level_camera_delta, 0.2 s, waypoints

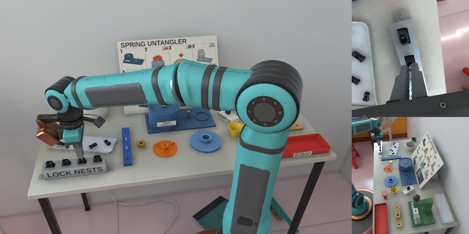R -306 687 722, 0 100 0, 17 0 -99, 6. Base. Camera 771, 0 60 80, 100 0 0

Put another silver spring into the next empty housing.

R500507499500500500501
